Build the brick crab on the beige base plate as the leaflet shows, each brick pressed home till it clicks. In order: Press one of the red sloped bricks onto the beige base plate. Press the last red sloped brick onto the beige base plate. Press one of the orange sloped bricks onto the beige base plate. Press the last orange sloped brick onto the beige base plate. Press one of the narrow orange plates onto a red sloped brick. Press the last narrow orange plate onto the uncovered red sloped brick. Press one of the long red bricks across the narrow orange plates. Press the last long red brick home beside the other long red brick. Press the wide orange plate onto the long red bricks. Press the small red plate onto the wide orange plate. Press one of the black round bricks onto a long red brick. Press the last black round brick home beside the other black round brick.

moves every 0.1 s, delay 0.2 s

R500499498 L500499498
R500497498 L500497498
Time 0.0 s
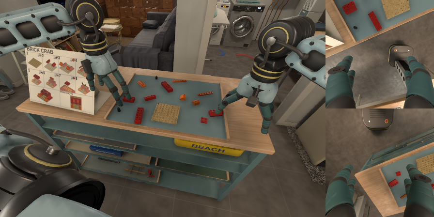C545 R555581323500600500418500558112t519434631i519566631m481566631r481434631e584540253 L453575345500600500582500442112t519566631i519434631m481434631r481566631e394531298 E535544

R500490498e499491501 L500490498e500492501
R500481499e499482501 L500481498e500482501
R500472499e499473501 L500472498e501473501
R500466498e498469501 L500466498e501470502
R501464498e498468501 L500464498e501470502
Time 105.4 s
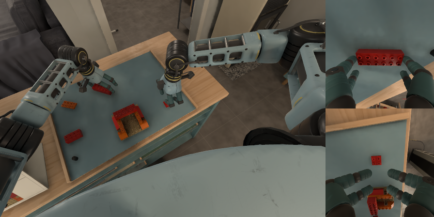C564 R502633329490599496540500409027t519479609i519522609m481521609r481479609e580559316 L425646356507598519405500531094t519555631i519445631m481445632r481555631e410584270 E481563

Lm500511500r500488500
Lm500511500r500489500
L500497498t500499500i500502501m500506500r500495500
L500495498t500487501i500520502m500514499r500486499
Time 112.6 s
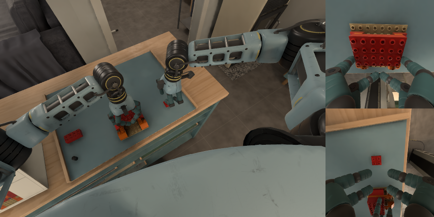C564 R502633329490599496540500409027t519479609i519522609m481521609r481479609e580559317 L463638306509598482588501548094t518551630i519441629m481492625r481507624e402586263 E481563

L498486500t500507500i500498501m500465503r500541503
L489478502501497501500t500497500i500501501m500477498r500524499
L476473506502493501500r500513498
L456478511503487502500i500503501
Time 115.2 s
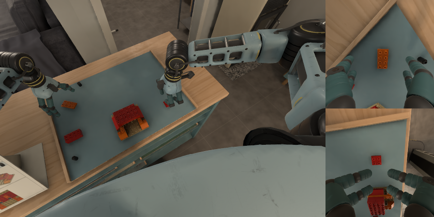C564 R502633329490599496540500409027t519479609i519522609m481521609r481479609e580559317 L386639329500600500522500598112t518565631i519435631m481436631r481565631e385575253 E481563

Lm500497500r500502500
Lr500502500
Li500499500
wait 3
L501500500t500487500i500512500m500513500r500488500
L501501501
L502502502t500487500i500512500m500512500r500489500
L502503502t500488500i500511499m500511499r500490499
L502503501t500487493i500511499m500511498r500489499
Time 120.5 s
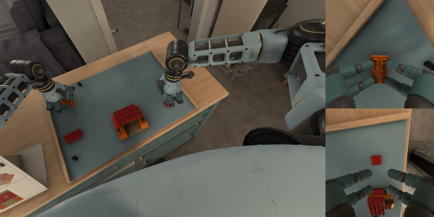C564 R502633329490599496540500409027t519479609i519522609m481521609r481479609e580559317 L388646331500600500522500598020t519518609i519482609m481482609r481518609e389578255 E481563

L563469483500483500500
L571478481500479500500
L575487480499478499500
L576493480499477499500
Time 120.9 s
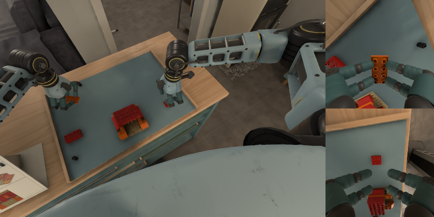C564 R502633329490599496540500409027t519479609i519522609m481521609r481479609e580559317 L403635327499600501509499600020t519518609i519482609m481482609r481518609e386578252 E481563

L577498479499477499500
L577499479499477499500
L577500479500477499500
L575500480500477499500
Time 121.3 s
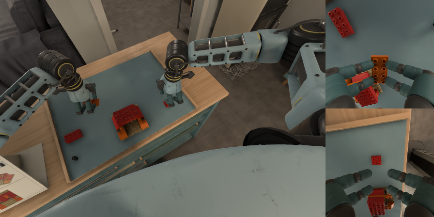C564 R502633329490599496540500409027t519479609i519522609m481521609r481479609e580559317 L426632321499600501484499599020t519518609i519482609m481482609r481518609e389581253 E481563

L568501482500480499500
L557502485500483499500
L538506489500489499500e518507510
L521509493e509501506
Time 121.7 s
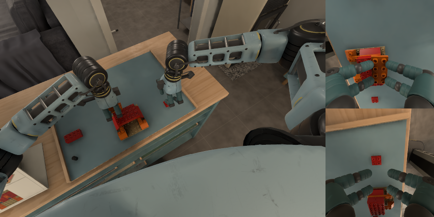C564 R502633329490599496540500409027t519479609i519522609m481521609r481479609e580559317 L450632315499600501460499592020t519518609i519482609m481482609r481518609e398587258 E481563

L508509496e502498503
hold
hold
hold
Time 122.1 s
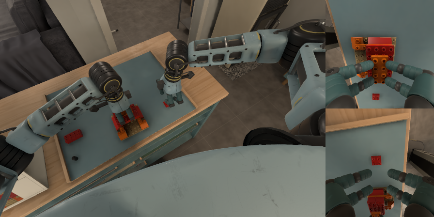C564 R502633329490599496540500409027t519479609i519522609m481521609r481479609e579559317 L457635313499600501454499589020t519518609i519482609m481482609r481518609e402589260 E481563

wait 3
R498503499t500494503i500506503m500506503r500494503 L501502500499500500500
R497507499500499500500 L501506501498500501500
R496510499t500495502i500505502 L501508501
R496511500 L500508501
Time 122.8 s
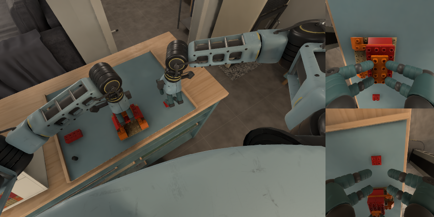C564 R502634329490599496540500409028t519478609i519522609m481522609r481478609e579559317 L457636313500600500454499589020t519518609i519482609m481482609r481518609e402589260 E481563

R495511500500499500500 L500506500
R495511500 L500505499
R495512500500498500500 L501503497
R495512500 L501502496
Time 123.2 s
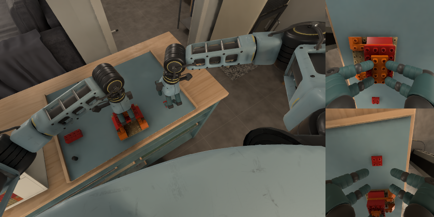C564 R500637329490599496541500409038t519473612i519527611m481527612r481473612e578561317 L458638313499600499454501589020t519518609i519482609m481482609r481518609e403590261 E481563

R495512499 L499500497
R496511499501499500500 L497500498
R496511499 L497500501
R497511499501498500500 L499500502
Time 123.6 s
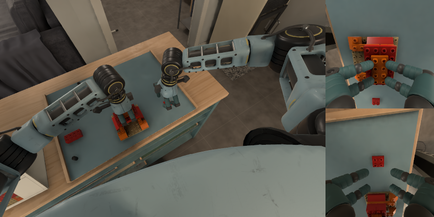C564 R499641329491599495543500410038t519473612i519527611m481527612r481473612e575563318 L458639313499600499454500589020t519518609i519482609m481482609r481518609e403590261 E481563

R497513499500499500500 L502500502
R498515499 L503500500
R499515499
R500515499 L501501497
